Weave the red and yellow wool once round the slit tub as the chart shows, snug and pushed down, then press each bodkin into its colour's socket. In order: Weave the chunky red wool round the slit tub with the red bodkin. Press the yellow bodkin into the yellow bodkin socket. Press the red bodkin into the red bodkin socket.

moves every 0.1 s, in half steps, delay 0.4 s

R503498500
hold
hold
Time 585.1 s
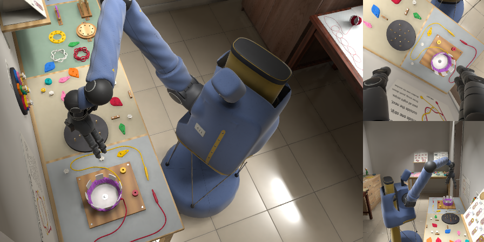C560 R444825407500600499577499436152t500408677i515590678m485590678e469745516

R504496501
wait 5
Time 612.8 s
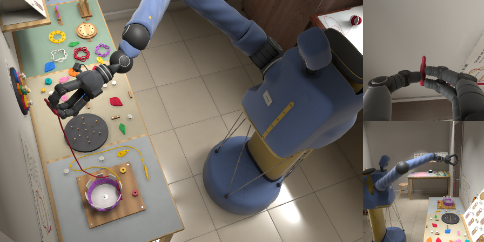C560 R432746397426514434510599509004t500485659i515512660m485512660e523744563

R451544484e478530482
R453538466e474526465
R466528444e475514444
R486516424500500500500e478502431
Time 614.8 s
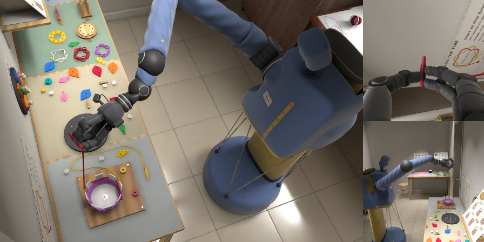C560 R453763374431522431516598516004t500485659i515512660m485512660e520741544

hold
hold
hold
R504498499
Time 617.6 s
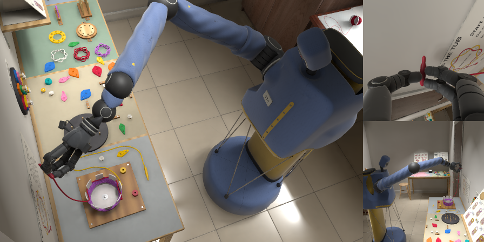C560 R427782350440537429524593528003t500485659i515512660m485512660e514751513

R598510495505496497500
R604506520
R602506536503498497500e506482543
R594506552503498497500e505480553
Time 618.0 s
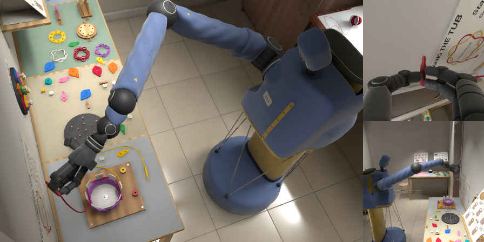C560 R438790340441539429525592530003t500485659i515512660m485512660e515751508

R586506560505498497500e506484559
R564504565505498497500e503492563
R541500566505496497500e503496565
R508492566505496495500
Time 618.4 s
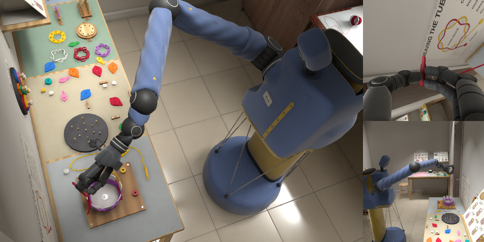C560 R459792345443541429526591532003t500485659i515512660m485512660e516746517

R481492567505498495500
R459498564505498495500
R450508560505496495500e494524556
R458526551505496495500e492526549
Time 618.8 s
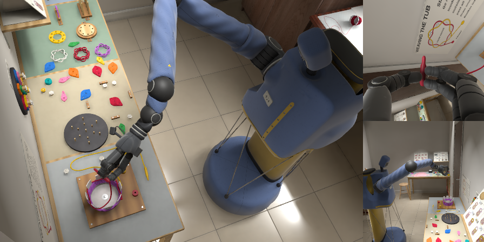C560 R471793359445544429526590535003t500485659i515511660m485511660e517744531

R478540546505496497500e491530543
R507546539505496497500e492526539
R533542533505496497500
R562532524505498497500
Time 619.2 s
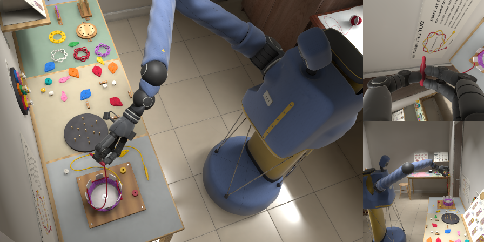C560 R461795373448548429529588539003t500485659i515511660m485511660e516748543

R582526512505498497500
R585514490505498497500e505488489
R578506468505496497500e506478467
R563498446505496497500e504476443
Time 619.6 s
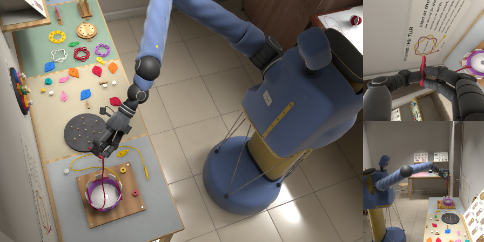C560 R464805382451551430529586542003t500485659i515511660m485511660e516751551

R543494428505498497500e500480426
R520490410505498497500e498484409
R504490400505498497500e498490401
R493494395502498499500e497500396
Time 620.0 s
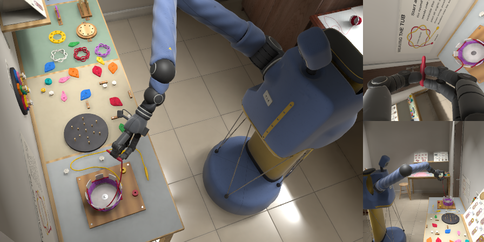C560 R481808378454554430530584545003t500485659i515511660m485511660e517746544

R490500399502498499500e497506403
R498510423502498499500
R514520452502498499500
R535532492502498500500
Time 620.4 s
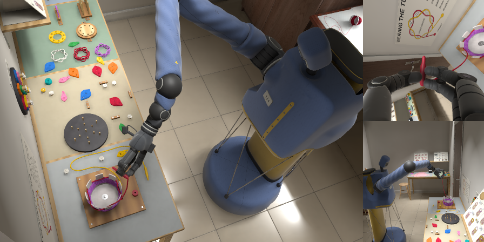C560 R484807359456558431531582549003t500485659i515511660m485511660e517743523

R552544523502498499500
R560546548502496499500e491510535
R561542562505496497500
R551532562507496496500
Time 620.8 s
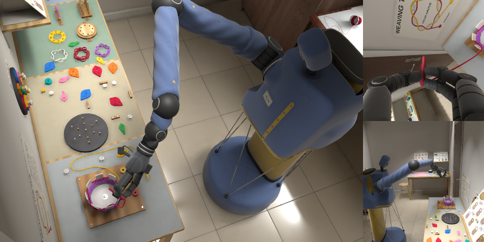C560 R485811344458560432532580551003t500485659i515511660m485511660e517744511

R538524553510496494500
R541532543516496492500
R550546539526494488500e508488494
R560558540531494485500e512484478
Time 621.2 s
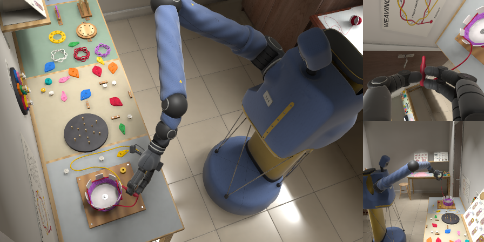C560 R497821355460563433532578554003t500485659i515511660m485511660e516745520

R566564543533494483500e509488473
R567568547535494484500
R567570547535494484500t500519487i500485491
R568574542535494484500
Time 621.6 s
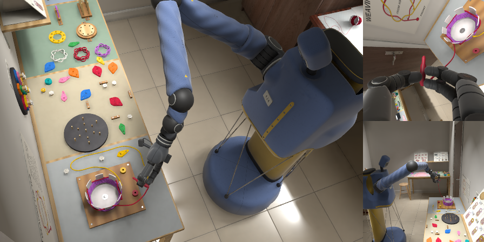C560 R506830366467573441534568565003t500485659i515511660m485511660e518743520

R566578535533494483500e502506443
R565582529531496485500
R564584524528496486500
R561588519528496488500
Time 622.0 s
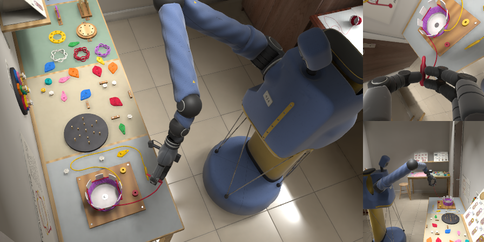C560 R520846377478589459538546580003t500486659i515511660m485511660e519742513

R560590515526494488500e496536425
R561590513524494487500e498540425
R559588512521496489500
R551576511518498492500
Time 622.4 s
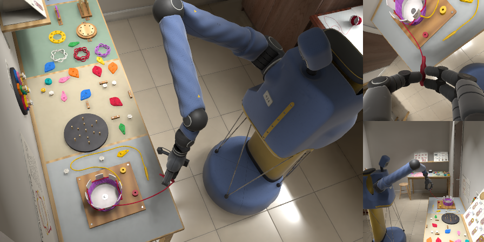C560 R534865383489597478538525589003t500486659i515511660m485511660e518746499

R543562509514498493500
R537548509509498496500
R529538507
R527534507
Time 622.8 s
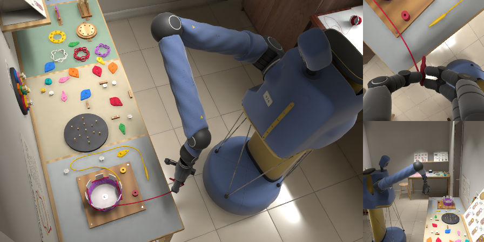C560 R547885387498600495536506593003t500486659i515511660m485511660e518755485

R523530506e497518487
R516518504
hold
hold
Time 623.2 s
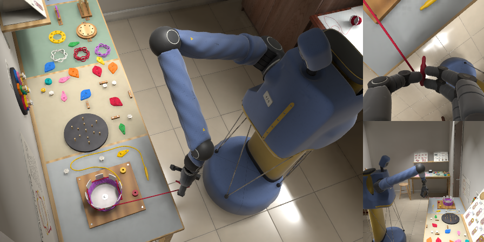C560 R554895389500600500536500593003t500486659i515511660m485511660e517761479

hold
R498504473
R489510444
R481518419
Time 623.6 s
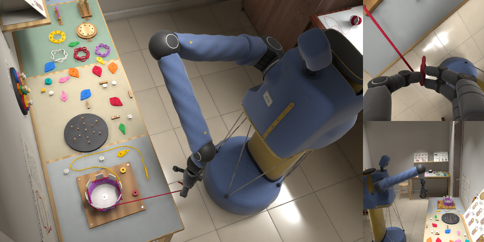C560 R556899390500600500536500593003t500486659i515511660m485511660e517762478

R471520408
R459522424
R446522452e505522472
R427520488
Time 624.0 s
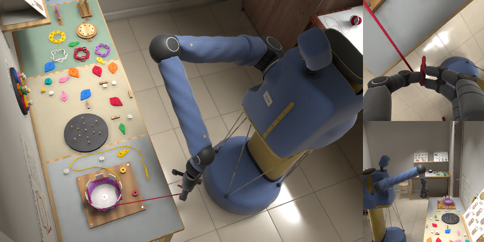C560 R554901382500600500536500593003t500486659i515511660m485511660e519765470

R413520518
R409518541
R417516554
R439512547
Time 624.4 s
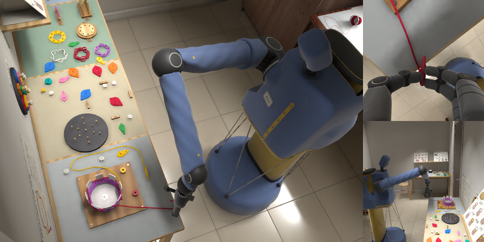C560 R544906368501600501535499593003t500486659i515511660m485511660e521770463

R461512534e486506530
R479514517
R492516508
R499512504
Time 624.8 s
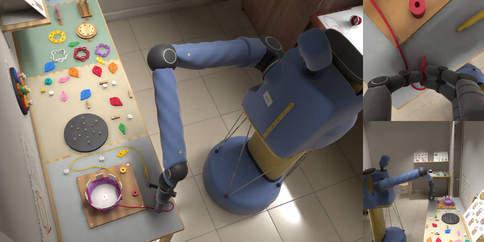C560 R525910377500600500536500593003t500486659i515511660m485511660e515772474

hold
hold
Rt500510494i500492496m500492496
Rt500501500i500499500m500499500
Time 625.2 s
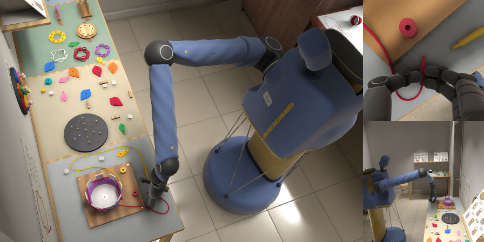C560 R520914380500600500535500594003t500486659i515511660m485511660e514774476

Rt500498500i500501500m500501500
Rt500497500i500503500m500503500
Rt500496500i500504500m500504500
Rt500492500i500509500m500509500
Rt500491500i500510500m500510500
Rt500495500i500507500m500507500
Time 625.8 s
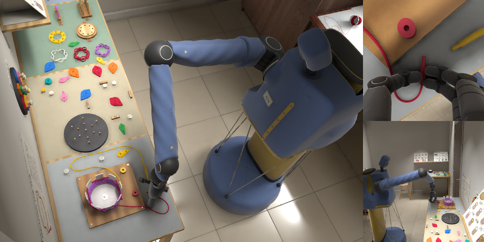C560 R520914381500600500536500593005t500484659i515512660m485512660e514774476

hold
Rt500501500
R500484498
R500460498
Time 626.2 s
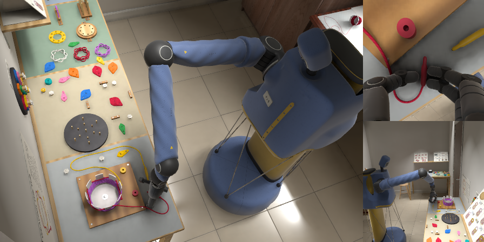C560 R520914381500600500536500593022t500476659i515521660m485521660e514774476

R501444502500502500500
R500444508500508500500
R496458516500516500500
R492476525500524500500
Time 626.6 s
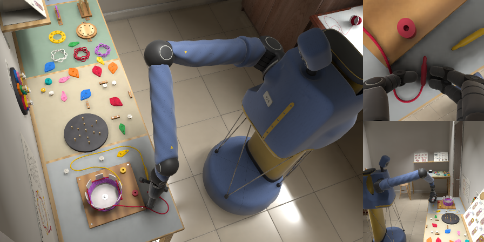C560 R520912380500600500536500593024t500476659i515522660m485522660e514771477

R488492532502530500500e488504530
R485498535502534500500e486510532
R486500538500536500500e485512535
R488500540500536500500
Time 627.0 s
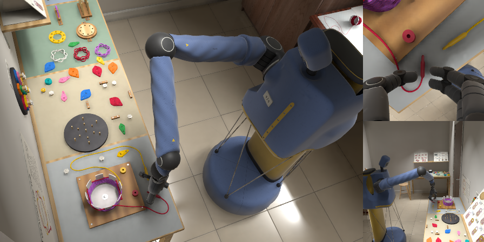C560 R519902383500600499544501590024t500476659i515522660m485522660e513767483

R486498538500536500500
R486498538500536500500
R487498536500536500500
R486498538502536500500
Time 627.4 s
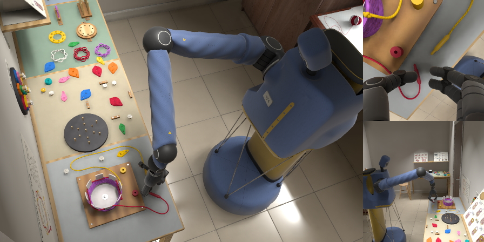C560 R516902391500600500565501576024t500476659i515522660m485522660e510768491

R486498538502536499500
R487498536500536500500e491510537
R487498534500532500500
R491498527500524500500
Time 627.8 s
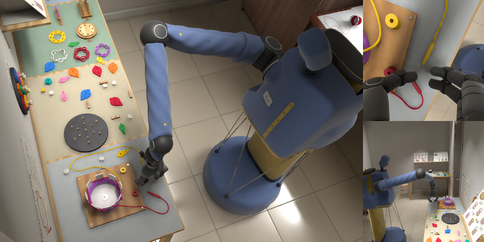C560 R512902399500600499583501555024t500476659i515522660m485522660e507771500

R496498517502516500500
R500498506502508500500
R502498500
hold
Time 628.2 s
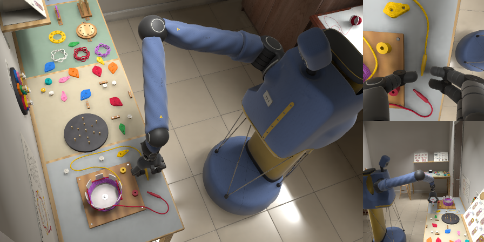C560 R509902407500600499595500533024t500476659i515522660m485522660e506772508

hold
hold
hold
R500496498
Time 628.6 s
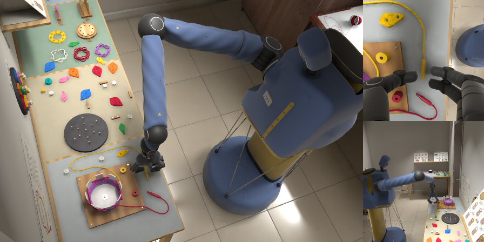C560 R508902409500600500596500527024t500476659i515522660m485522660e505773509

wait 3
R503522503
R503544505
R503546505
R501534502
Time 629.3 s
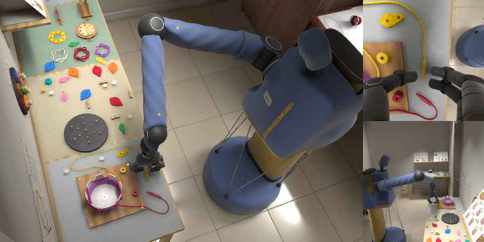C560 R508902409500600500596500527024t500476659i515522660m485522660e505773509

R504528501e495520495
R502522499e497514495
R502512499
hold
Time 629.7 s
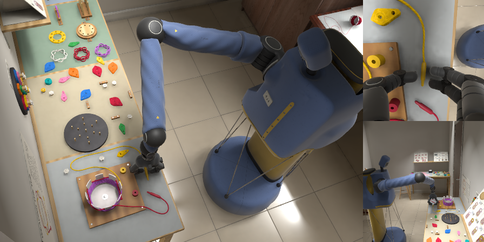C560 R508911410500600500596500527024t500476659i515522660m485522660e504779508

hold
R502496500t500505500i500495500m500495500
R502494500
Ri500495500m500495500
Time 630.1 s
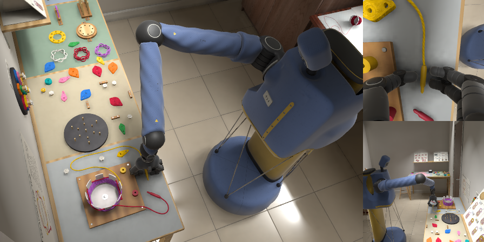C560 R508915410500600500596500527024t500476659i515522660m485522660e504780507

Rt500503500i500495500m500495500
Rt500503500i500495500m500495500
Rt500503500i500495500m500495500
Rt500504500i500495500m500495500
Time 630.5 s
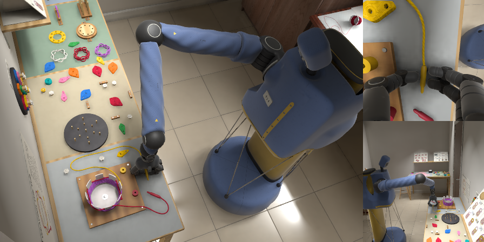C560 R508914410500600500596500527015t500481659i515518660m485518660e504780507

Rt500499500i500499500m500499500
Rt500502498i500498499m500499499
Rt500505496i500497497m500497497
Rt500507495i500495497m500495497
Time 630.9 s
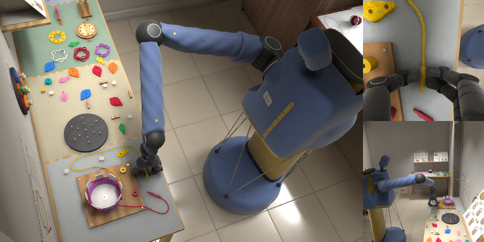C560 R508914410500600500596500527008t500483659i515513660m485513660e504780507

R502496499t500506497
R502488499i500495498m500495498
R502478499t500506498
R502464500
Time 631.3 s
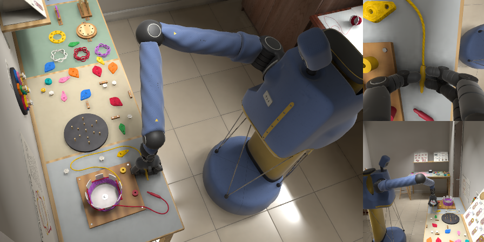C560 R508914410500600500596500527005t500485657i515512659m485512659e504780507

R501454502
R499446514498500500500t500506497i500495498m500495498
R491444535496502501500e504468557
R480446563493504502500
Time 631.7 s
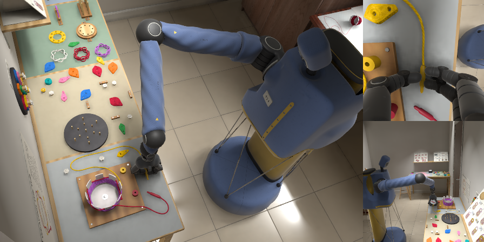C560 R508910410500600500596500527004t500485658i515512659m485512659e504778508

R473452586491506504500
R468456595489508503500
R463454592488508505500e514494635
R453446575486508505500e521492623
